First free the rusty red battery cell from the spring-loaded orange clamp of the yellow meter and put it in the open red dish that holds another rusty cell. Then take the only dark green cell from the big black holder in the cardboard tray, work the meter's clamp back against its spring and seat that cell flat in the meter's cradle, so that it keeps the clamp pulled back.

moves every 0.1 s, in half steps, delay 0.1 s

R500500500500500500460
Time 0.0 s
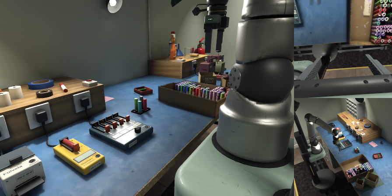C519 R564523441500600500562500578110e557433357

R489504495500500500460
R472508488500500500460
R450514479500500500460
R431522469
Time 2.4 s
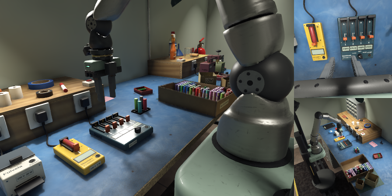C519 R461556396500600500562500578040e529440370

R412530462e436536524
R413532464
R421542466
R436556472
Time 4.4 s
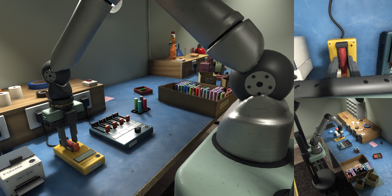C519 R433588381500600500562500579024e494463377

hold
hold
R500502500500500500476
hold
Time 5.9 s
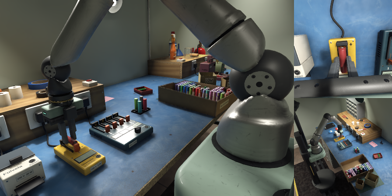C519 R433583381500600500562500579017e496461376

R505418521500496500500
R517422540500488500500
R530440565500482500500
R538464580500476500500
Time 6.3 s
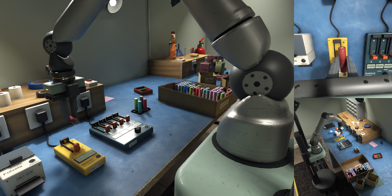C519 R436567388500600500556500583017e505454376

R542484589500474500500
R544496590500474500500e534502547
R545500593501472498500
R545502593501472498500
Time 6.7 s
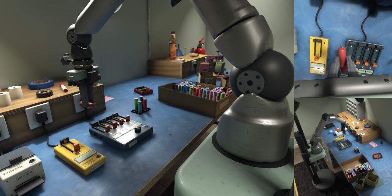C519 R445564408500600500538500592017e515452384

R544500590500474500500
R546500591500474500500
R546500591500472500500
R546500591500472500500
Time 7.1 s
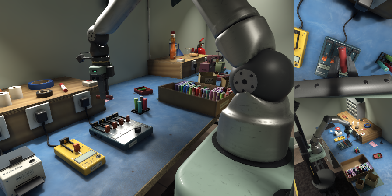C519 R455564428500600500518500598017e521454393

R546500591502474501500
R543500592502474501500
R544500590501474498500
R543500587501474498500
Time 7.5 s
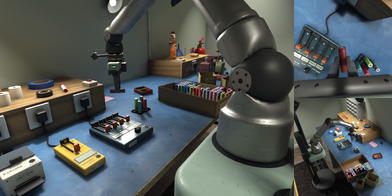C519 R465564449500600500497500600017e528458403

R539500578500476500500
R530500560500482500500
R520500540502488501500e518516523
R509500518
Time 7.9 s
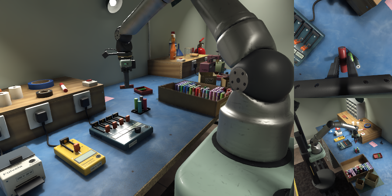C519 R473564464500600500481500598017e533463410

hold
hold
hold
hold
B500494500
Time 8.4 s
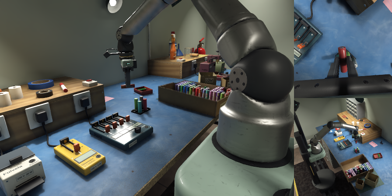C519 R474564465500600500479500598017e534464412

B500483500
R503500504 B500470500
B500460500
B500451500
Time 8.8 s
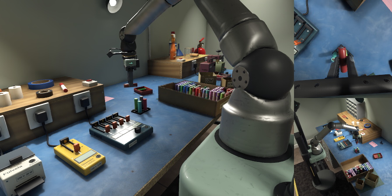C519 R478564471500600501479499598017e539464417

B500444500
B500440501
R500500500 B500438501
B500438500
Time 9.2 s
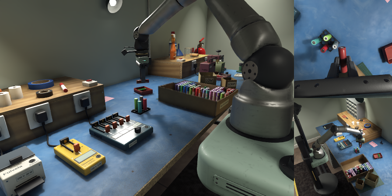C519 R493564490500600500479500598017e554464436

B500440500
B500445500
B500452500
B500461500
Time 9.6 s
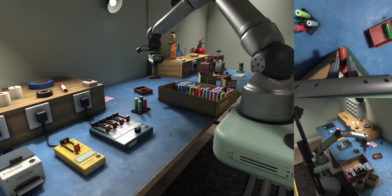C519 R510564511500600500479500598017e570464457

B500471500
B500482500
hold
hold
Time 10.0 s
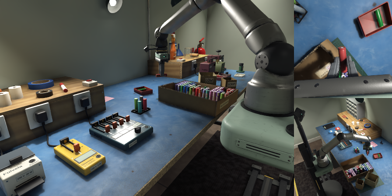C519 R518564522500600500479500598017e579464468

hold
hold
hold
hold
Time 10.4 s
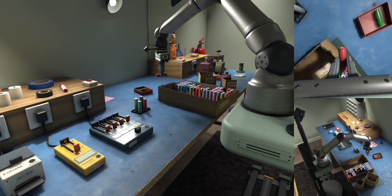C519 R518564522500600500479500598017e579464468

R487502512500496500500
R472504524500490500500
R457510536500482500500
R442512547500478500500
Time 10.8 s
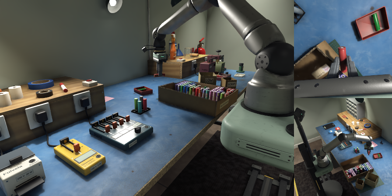C519 R514564525500600500474500597017e577467470

R434514554500476500500
R432518557500472500500
R436528555502474501500
R440544550502478501500
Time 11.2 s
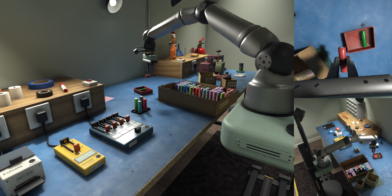C519 R500568537500600499455501589017e566484478

R457558536502484501500
R473564522500490500500
R487552512502494501500
R495536504
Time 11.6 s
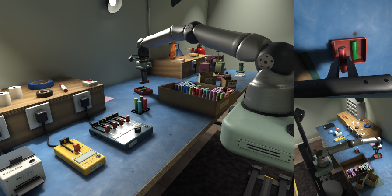C519 R491581544500600499446501584017e554505480

R500516500
hold
R500500500
hold
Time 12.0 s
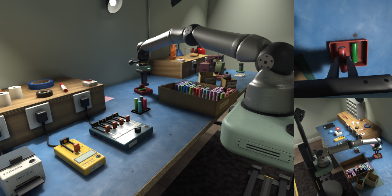C519 R491584544500600500445500584017e553508481

R500504500
R504516497
R506532496
R505540498
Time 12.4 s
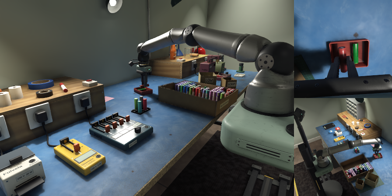C519 R492586544500600500445500584017e553508481

R503542499
R500532500
R500520500
hold
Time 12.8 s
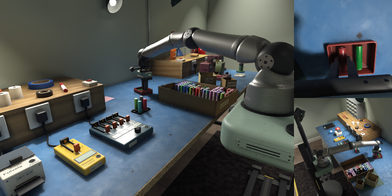C519 R492595544500600500446500584017e553511482

R500502500500500500510
R500500500500500500508
hold
hold
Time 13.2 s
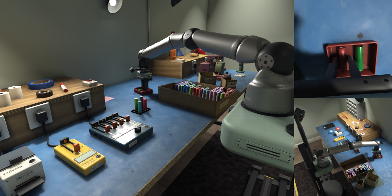C519 R492595544500600500446500584025e553512482

hold
hold
R500492500
R500482500
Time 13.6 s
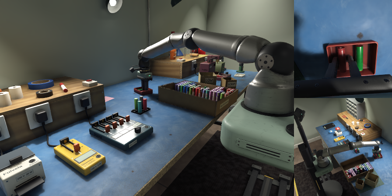C519 R492595544500600500445500584025e553512482

R500464500
R500444500498500499503
R503422499
R511410497499498502500
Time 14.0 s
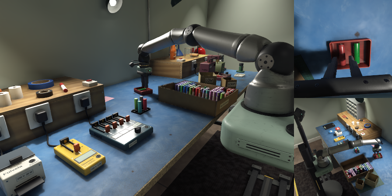C519 R492585544500600500445500584028e554508481

R532412490498498504500
R555426481495496506500e572414503
R574450475491494509500
R587474470490494511500
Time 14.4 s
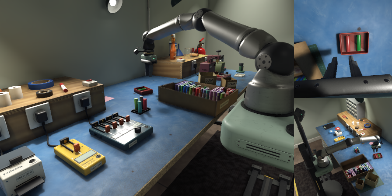C519 R501567541496600497443500582028e564491481

R592490466490494511500
R594498465490492511500
R593500467490492511500
R595500468489492512500
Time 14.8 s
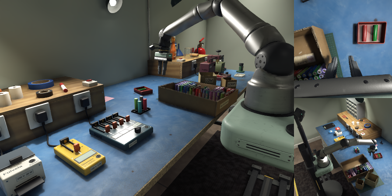C519 R522565534488599490439501579028e585476479

R595500468487492512500
R595500468488494510500e588480487
R593500467490494511500e588484482
R593498467489492512500
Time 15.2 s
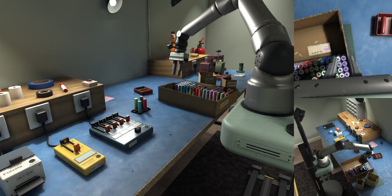C519 R543565526481596482435501576028e605469476

R593498467489492512500
R595498468490492511500
R595500468490492511500
R592502466490494511500
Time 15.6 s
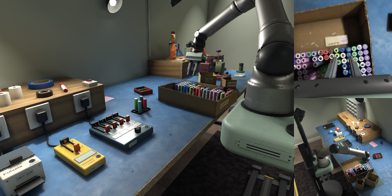C519 R564564519474593474430500572028e623467471

R585512470490494511500
R574524475491494509500
R547532483
R522530493497498501500
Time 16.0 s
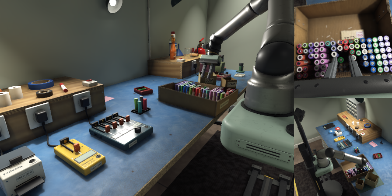C519 R580567513468589467427500569028e637468466

R505520498
hold
hold
hold
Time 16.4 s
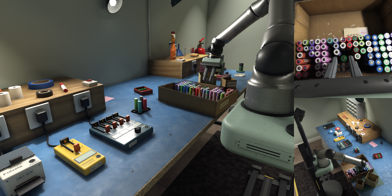C519 R583572512468588465427500568028e639470467

R500514500
R499530502
R499538502
R500536500
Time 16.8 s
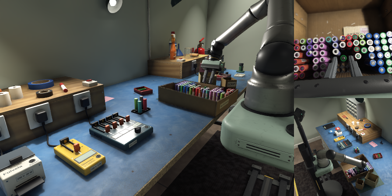C519 R583576513468588465427500568028e639472468

R500532500
R500530500
R502526501
R500522500
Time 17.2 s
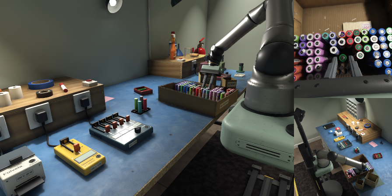C519 R583583513468588465427500568028e639476471

R500512500
R500504500
hold
R500500500500500500483
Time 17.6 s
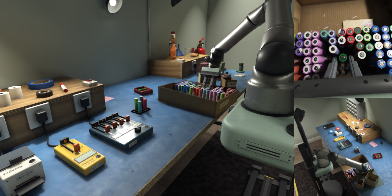C519 R583585513468588465427500568028e639478473

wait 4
R500500500500500500490
hold
hold
R500482500
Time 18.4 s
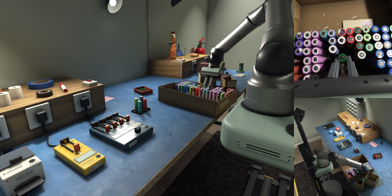C519 R583585513468588466427500568016e639478473

R500462500
R500440500
R500422500e499462470
R495408497500502500500e496456464
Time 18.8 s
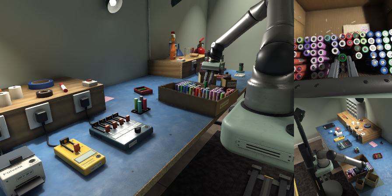C519 R583575513468588466427500568016e639473469

R488408492499504497500e486450461
R464428477499510488500
R440454460500518482500
R424480450502522479500
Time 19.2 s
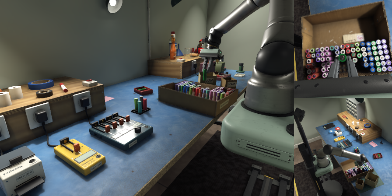C519 R577558509472590468431504573016e635462461

R424498447501524476500
R422506446501526476500
R422506446503526477500
R422504446503526477500
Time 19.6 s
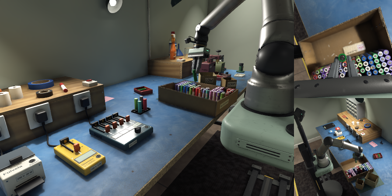C519 R560557497483595474448514584016e619451455

R420504446501524476500
R423504445501524476500
R423504445501526476500
R421504444501526476500
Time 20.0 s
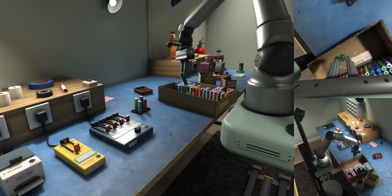C519 R542558485496597477469521593016e602447452

R420506446501526476500
R421508444503526477500e431516507
R421508444503524477500
R421510444501524476500
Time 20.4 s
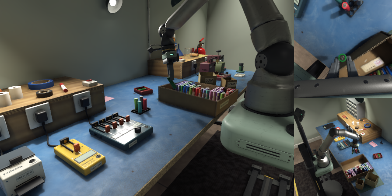C519 R525560472510597478492523597016e586449452

R421512444501526476500
R423510445501526476500
R422510442503526477500
R422512442503526477500
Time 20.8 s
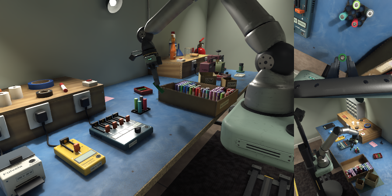C519 R507562459524594476515521597016e567455453

R422510442501526476500
R421510444500526478500
R419510443502524479500
R420510441501524476500
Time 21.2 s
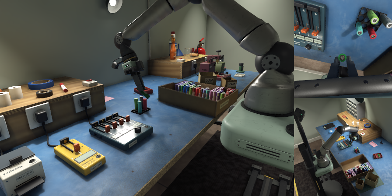C519 R489564446536589471538514591016e548466450

R422510442501524476500
R425510444502524479500
R432508449501522480500
R448506462501518485500
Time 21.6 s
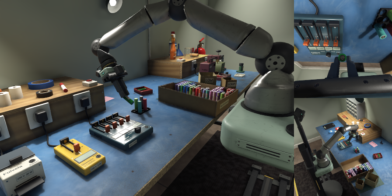C519 R472566434545582465556505583016e530481444

R466506474501512489500
R484502487
hold
hold
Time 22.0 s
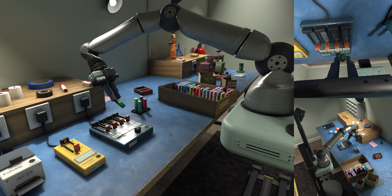C519 R465567429548579462562500579016e522491440

B500501500
B500508500
B500520500
B500533500
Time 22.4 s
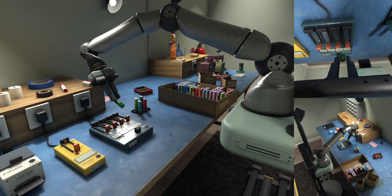C519 R464567427548579462562501579016e521491439

B500544500
B500552500
B500558500
B500560501
